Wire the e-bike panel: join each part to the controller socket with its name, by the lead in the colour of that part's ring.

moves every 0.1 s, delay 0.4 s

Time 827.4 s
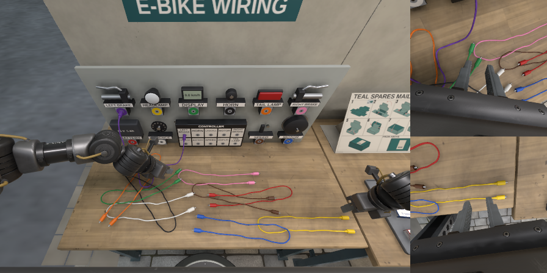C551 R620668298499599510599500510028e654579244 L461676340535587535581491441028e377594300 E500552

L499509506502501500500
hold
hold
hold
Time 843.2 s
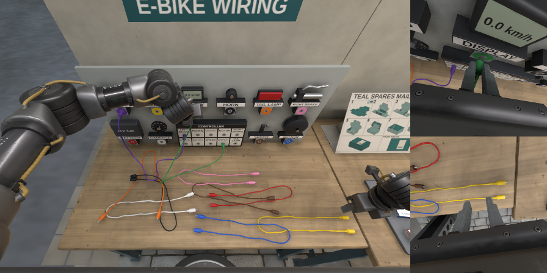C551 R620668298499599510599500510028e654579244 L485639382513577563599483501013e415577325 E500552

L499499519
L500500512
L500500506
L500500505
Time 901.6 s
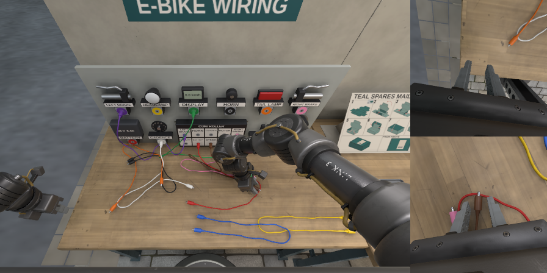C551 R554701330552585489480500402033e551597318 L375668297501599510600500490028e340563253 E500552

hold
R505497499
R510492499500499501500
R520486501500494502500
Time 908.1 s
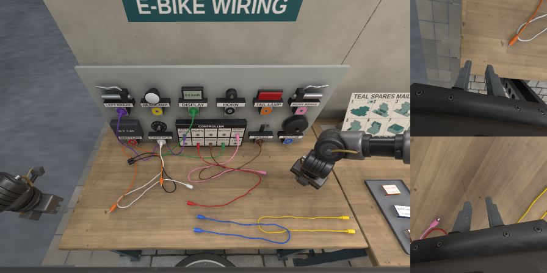C551 R600686329523596518566498425028e629579298 L375668297501599510600500490028e340563253 E500552

R533506468503523486500
R529509474502520488500e488513508
R520511483501514492500e488508510
R512510491500508496500e491504508
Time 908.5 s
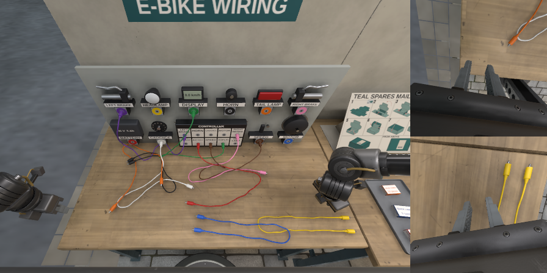C551 R619686311542590513530499405028e634582290 L375668297501599510600500490028e340563253 E500552

R506506497500504498500
hold
hold
R499500500
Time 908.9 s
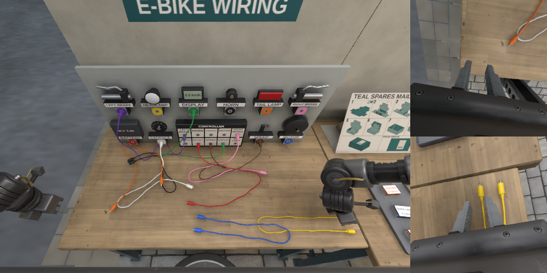C551 R630690300557582502503500400028e631587292 L375668297501599510600500490028e340563253 E500552

hold
hold
R506510501500501500500
R512519501
R515522500500501500500
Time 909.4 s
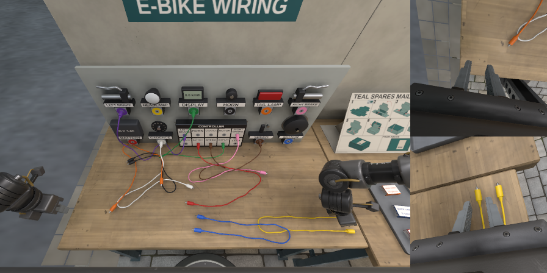C551 R632691299559581500500501400028e629588293 L375668297501599510600500490028e340563253 E500552

R514519500
R510514500
R506508500
R502503500
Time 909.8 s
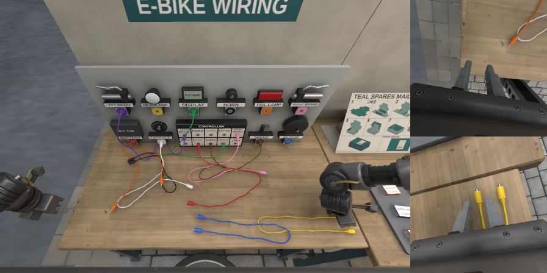C551 R635696299559581499499500400028e629590292 L375668297501599510600500490028e340563253 E500552

R501501500
hold
hold
R500500500500501500472
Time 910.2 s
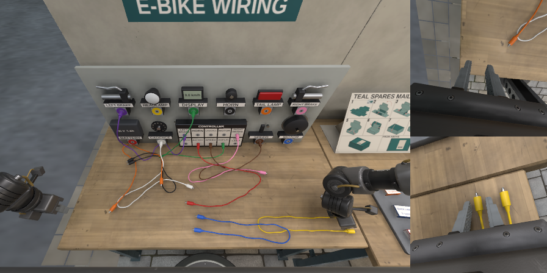C551 R638701299559581499498500400028e630592290 L375668297501599510600500490028e340563253 E500552

hold
hold
hold
L500500500
hold
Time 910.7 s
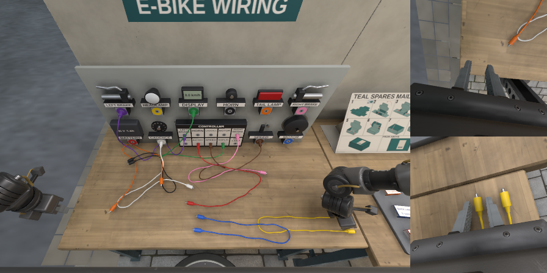C551 R638701299559581499498500400021e630593290 L375668297501599510600500490028e340563253 E500552

hold
R497493501500499501500
R491485504501497502500
R477476508502494504500
R461472511504490506500e502483508
R446470514505487509500e497484512
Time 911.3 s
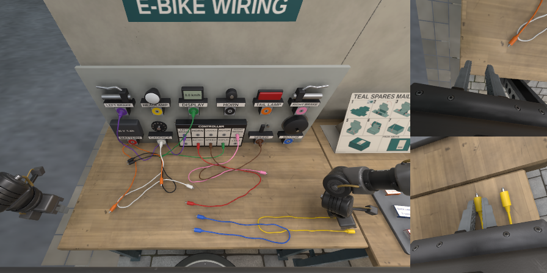C551 R638701299559581499498500400013e630593290 L375668297501599510600500490028e340563253 E500552

R437473514505486511500e493489514
R431477512505485512500e488494517
R428481510506484513500e483499518
R427484508505484513500e478502520
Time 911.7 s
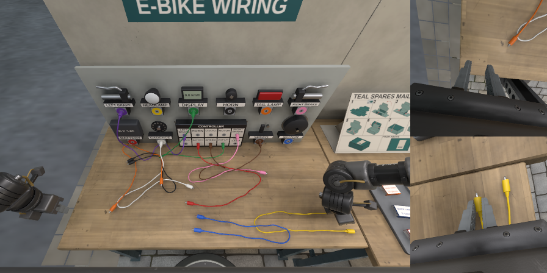C551 R627692303553585508508505400013e631587291 L375668297501599510600500490028e340563253 E500552

R426487506505484513500e473503523
R426489504504484512500e465501530
R426491503504483512500e461502528
R425493503504483511500e461508524
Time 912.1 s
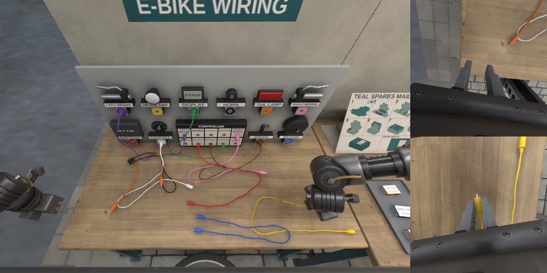C551 R599682307534591524527515405013e627584298 L375668297501599510600500490028e340563253 E500552

R425495503504483511500e462511517
R425497503504482510500
R425499504504482509500
R426501505505482507500
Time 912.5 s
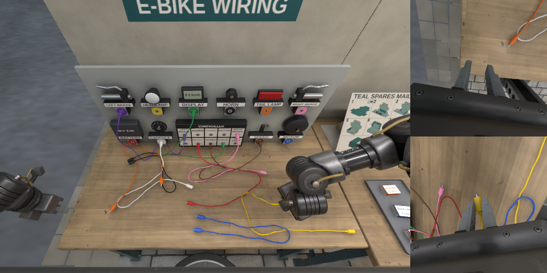C551 R570678309512593535545527414013e613585309 L375668297501599510600500490028e340563253 E500552

R427502508506483506500
R428504511507483505500
R431505516507483504500
R434507522508484503500e472506504
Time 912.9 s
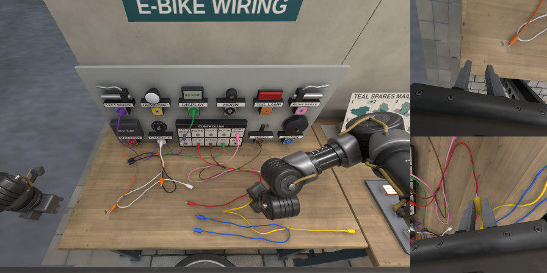C551 R539677311491591541560537429013e598591315 L375668297501599510600500490028e340563253 E500552

R438508528510485502500e466498508
R443509536511486502500e462492510
R447510544512487501500e459489510
R455510553513488501500
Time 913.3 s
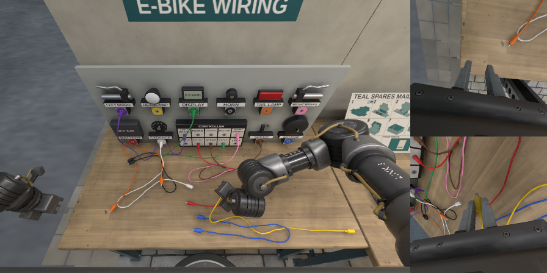C551 R511679316476586545572547449013e584598316 L375668297501599510600500490028e340563253 E500552

R462510558513489500500e469497502
R472509563512491501500e480507497
R478509565511492501500e485514493
R486510565510492501500e487515492
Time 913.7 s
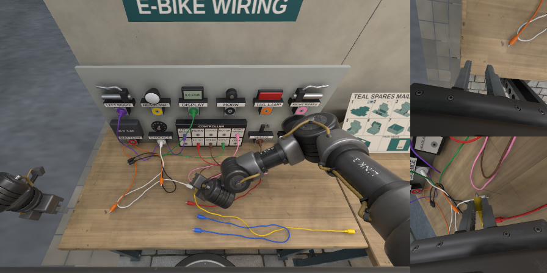C551 R488684331466579552579554471013e569596319 L375668297501599510600500490028e340563253 E500552

R491511561508493501500e483514491
R496510552506494501500e485516490
R499509542504496501500e485516489
R502508527
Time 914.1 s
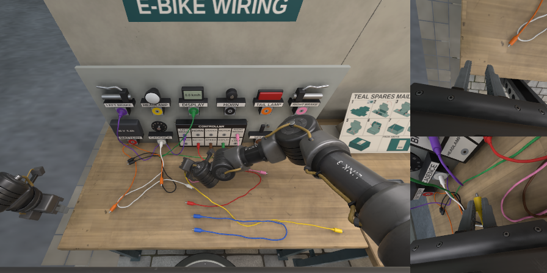C551 R475687355458570558581557490013e558598319 L375668297501599510600500490028e340563253 E500552

R503505517
R502503507501500500500
R502501503
hold
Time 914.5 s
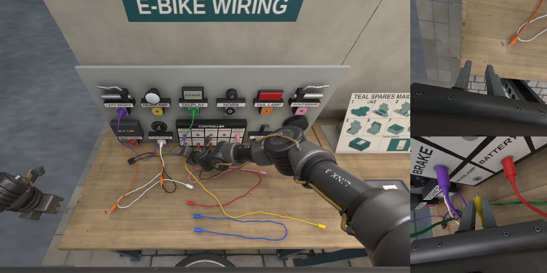C551 R473691373453565559581559499013e552604315 L375668297501599510600500490028e340563253 E500552

hold
hold
R501500504
R501500507
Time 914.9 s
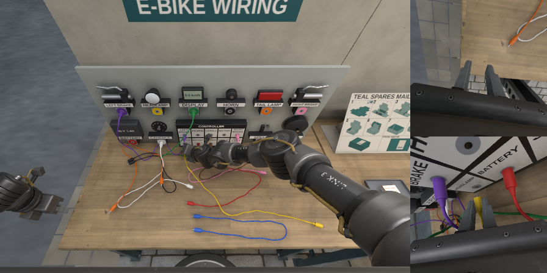C551 R473693377452564560581559501013e549606313 L375668297501599510600500490028e340563253 E500552

R500500508
R500500508
R500500508
R500500509
R500500512
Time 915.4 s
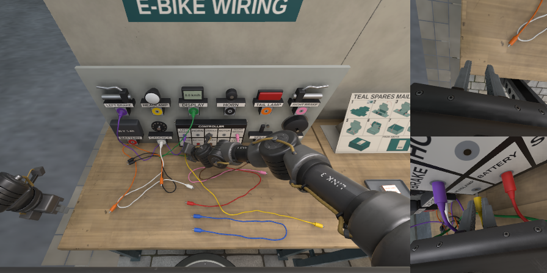C551 R474693379453564560581559501013e548606313 L375668297501599510600500490028e340563253 E500552

R500500514
R500500513
R500499510
R500500505
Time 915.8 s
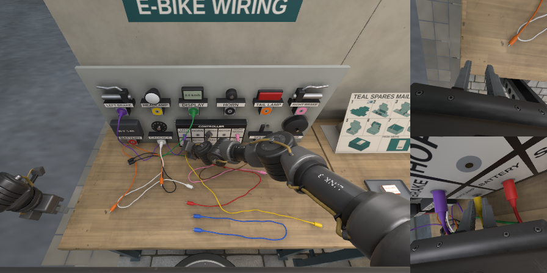C551 R474693382452565560581559501013e546606312 L375668297501599511600500490028e340563253 E500552

R500500499
R500500498
hold
hold
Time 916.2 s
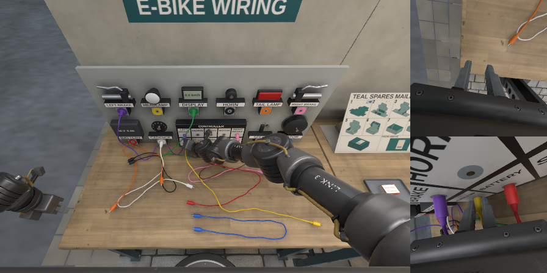C551 R473693384452565559581559500013e543607313 L375668297501599511600500490028e340563254 E500552

hold
hold
R500499499500500500515
hold
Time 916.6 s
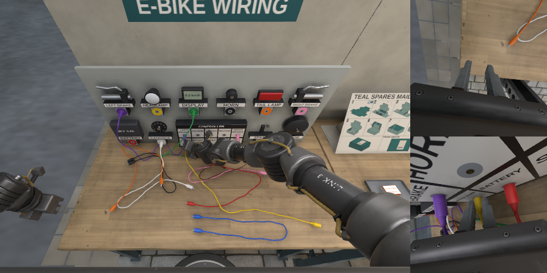C551 R474693382453564560581559501013e545607312 L375668297501599510600500490028e340563252 E500552

hold
hold
R501499499
R503497496
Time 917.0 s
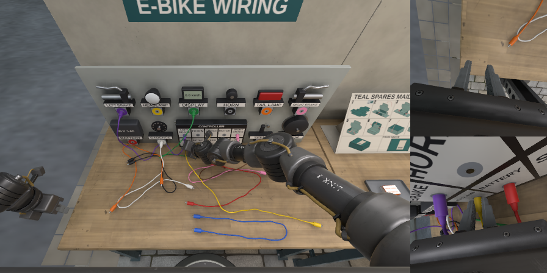C551 R474693382453564560581559500014e546607311 L375668297501599510600500490028e340563252 E500552

R506493492
R507490486
R504487480499500500500
R500487473499501500500
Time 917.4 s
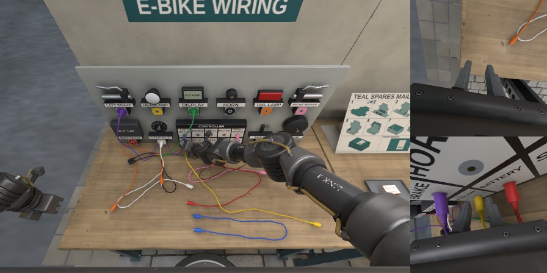C551 R474693382453564560581559500028e546607312 L375668297501599510600500490028e340563253 E500552

R497487468498502500500e514489508
R497489464497504499500
R500489461496504499500
R504491459495505499500
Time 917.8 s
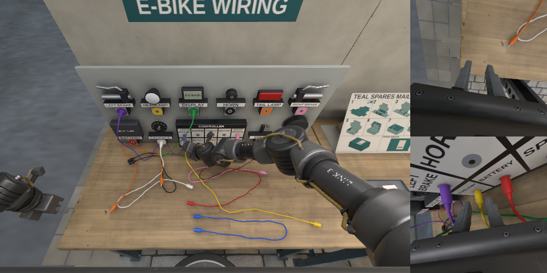C551 R476689377453564560581559500028e554603315 L375668297501599510600500490028e340563253 E500552

R509493458494505500500
R512494458494505500500
R513495462494504500500
R512495467494504500500e514503498
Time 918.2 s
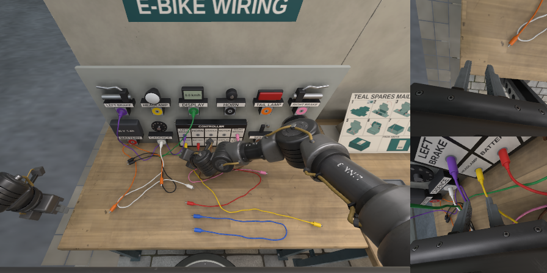C551 R475684363456567560581558494028e560600318 L375668297501599510600500490028e340563253 E500552

R510497476495503500500
R506498485497502499500
R503500494
R501500498
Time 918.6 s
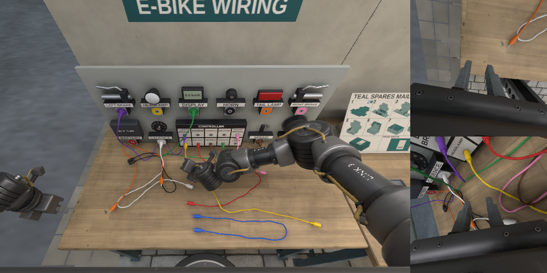C551 R479681346460572557581557484028e567601317 L375668297501599510600500490028e340563253 E500552

hold
hold
hold
R506496498499499500500 L503502507500504499520
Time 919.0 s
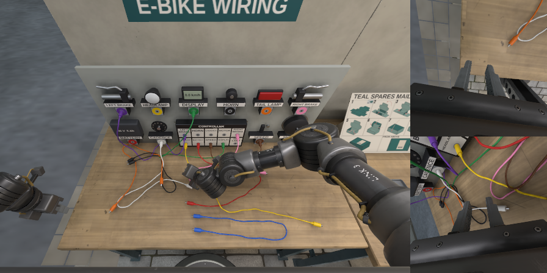C551 R482680339463575555580556479028e570602316 L375668297501599510600500490028e340563253 E500552

R515492495498497499500 L507506517500509498500
R532490491496495497500 L513512534501515496500
R548491486495493495500 L518516548503520494500
R560492482493493494500e551477499 L522519559506523492500
R565493480493492493500e553474496 L523520564509524492500
R568494479493492493500e555472492 L524520567514525491500
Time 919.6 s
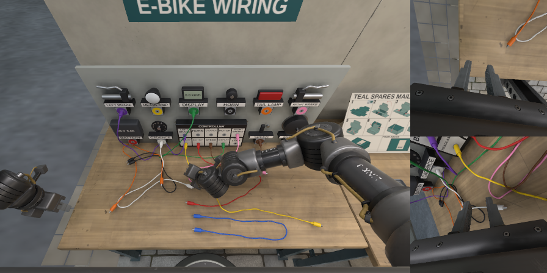C551 R485679338462576554581555480028e573601317 L377669300503599510599498485034e341564256 E500552

R568496478493492493500 L524518567517524491500
R568496478492493492500 L526517567520523490500
R568496478493493492500 L527516564520522489500
R569496479493494492500e548474475 L525517553518519490500
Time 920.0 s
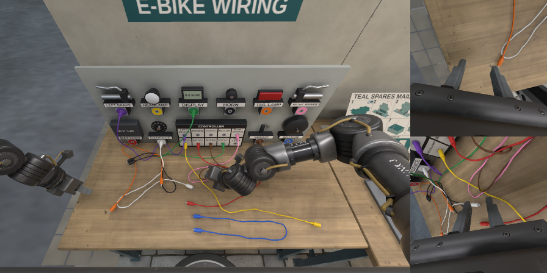C551 R506675331464582544587547484028e592592316 L384677322517598514589491456048e347570271 E500552

R570497478494494492500e547474471 L522518541514515491500
R568496479494494492500 L515516524508509495500
R568496479494494491500 L509513512504505498500
R568495479495494491500 L503507504
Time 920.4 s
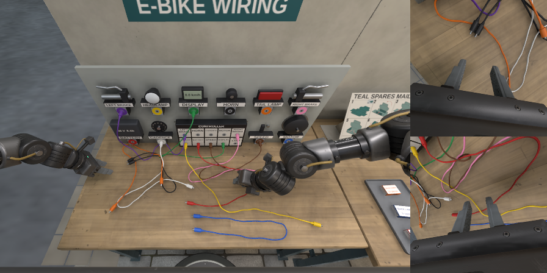C551 R533673323469589532592537489028e614582309 L395684348537589528569495428048e356579284 E500552

R568496479495495491500e540486453
R568496479496495492500e536487449
R569496480496495492500
R569497480496495491500
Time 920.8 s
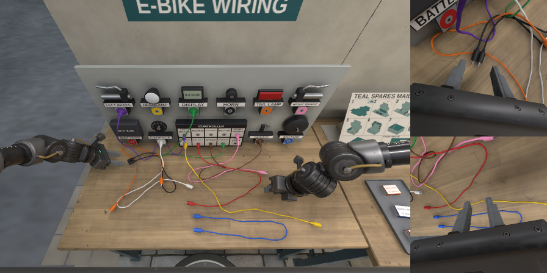C551 R561671314477595522597525494028e632572296 L401690360548581533556500417048e365588291 E500552

R567496481497495491500
R561496482497495492500
R552497485498495493500
R537498489499496495500
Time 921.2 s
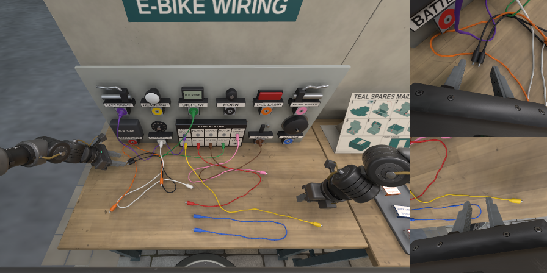C551 R589670306486598515599514501028e647567276 L402691361549581533556500417048e365589292 E500552

R524499493499497496500
R511499498
hold
hold
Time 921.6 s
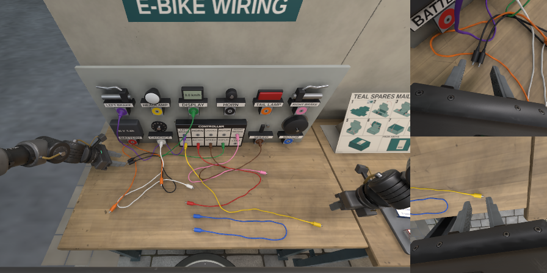C551 R614668299496599511600503507028e654563258 L402691361549581533556500417048e365589292 E500552

hold
hold
L504509502500501499492
L508519505500502499500
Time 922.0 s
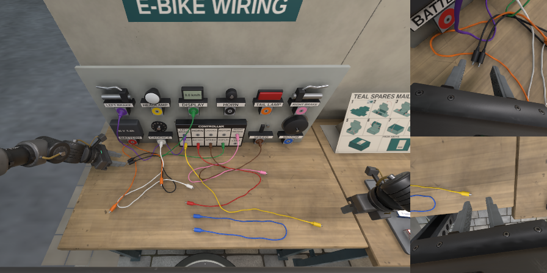C551 R620668297499600510599500510028e655562254 L402691361548581533556500417048e365589292 E500552

L510524507
L509520507
L507514505
L505508503
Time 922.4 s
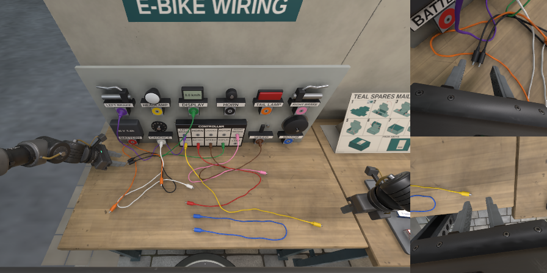C551 R620668297499600510599500510028e655562255 L402692361549581533556500417048e366590292 E500552

hold
hold
hold
L500500501500501500486
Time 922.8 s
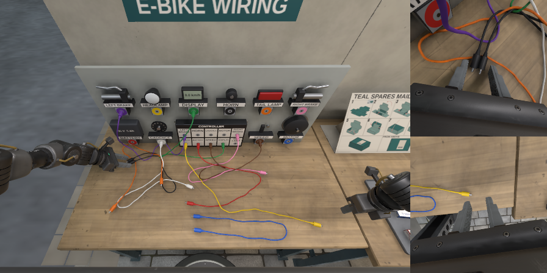C551 R620668297499600510599500510028e655562254 L405700363550581532555500416040e374597295 E500552

hold
hold
hold
hold
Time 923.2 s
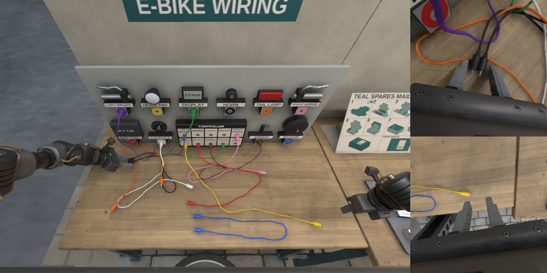C551 R620668297499600510599500510028e655562254 L406701364550580532555500416040e375598296 E500552

hold
hold
L500501499500500500507
hold
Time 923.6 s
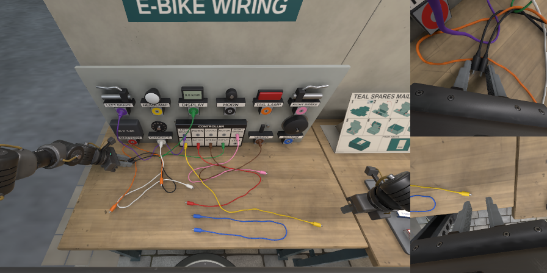C551 R620668297499600510599500510028e655562254 L406701364550580532554500416029e375598296 E500552

hold
hold
hold
hold
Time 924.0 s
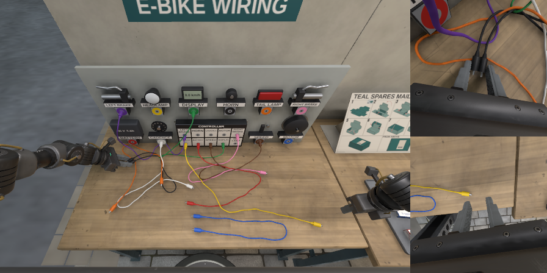C551 R620668297499600510599500510028e655562254 L406701364550580532554500416029e375598296 E500552

L499496497
L498492492500501500500
L495489482500503500500
L492489472500505500500
L490491463500506500500
L489494458500507500500
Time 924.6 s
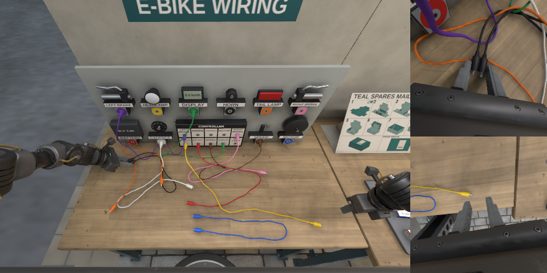C551 R620668297499600510599500510028e655562254 L406700363550580532554500416029e375598296 E500552

L489498456500508500500
L489500457500508500500e482489482
L490500462500507500500
L492500469499505500500
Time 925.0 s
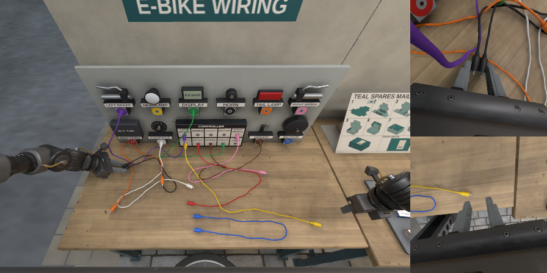C551 R620668297499600510599500510028e655562254 L403697351552581529548500412029e366592290 E500552

L494501478499504500500
L496501486
hold
L498500498
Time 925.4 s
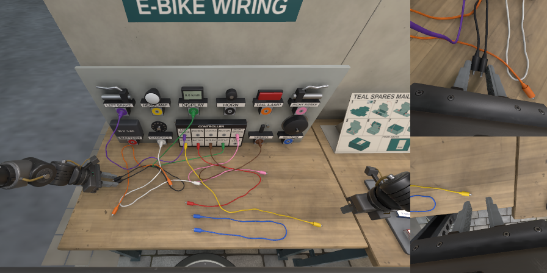C551 R620668297499600510599500510028e655562254 L399696335554581524539501408029e358588282 E500552

L499500499
hold
hold
hold
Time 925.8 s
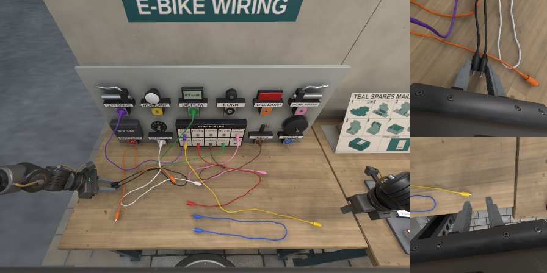C551 R620668297499600510599500510028e655562254 L398697331555581522537500407029e355587279 E500552

L501501494500504500500
L504503487500507500500
L508507480500510500500
L511509478500510500500
L511510482500508500500
L509508489499506500500
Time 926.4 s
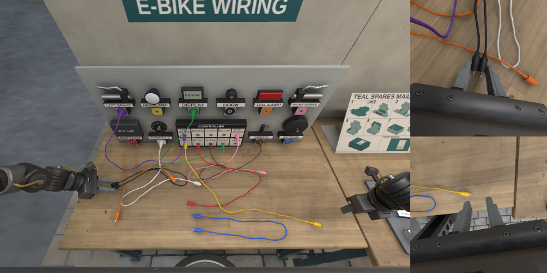C551 R620668297499600510599500510028e655562254 L398697330555581521535500407029e355587279 E500552

L505505495
hold
hold
hold
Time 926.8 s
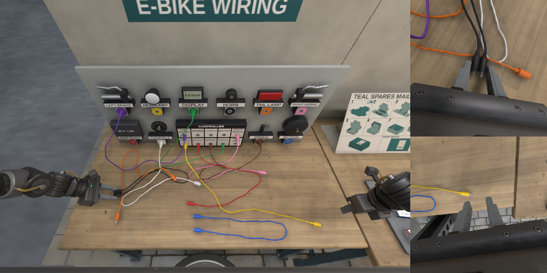C551 R620668297499600510599500510028e655562254 L402700322558580515524501403029e356588279 E500552

hold
L500501499500500501511
hold
hold
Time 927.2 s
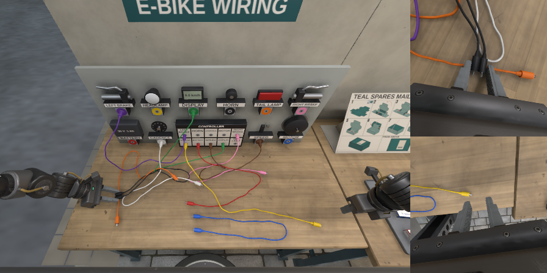C551 R620668297499600510599500510028e655562254 L404701321558580513521500402029e357589280 E500552

L500499501
hold
hold
hold
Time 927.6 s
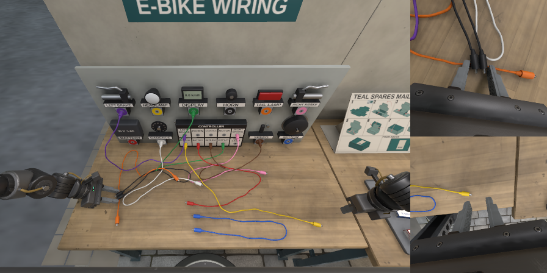C551 R620668297499600510599500510028e655562254 L404701321557581513522500402040e357589280 E500552

L497496500
L493490498
L488484497
L486480497
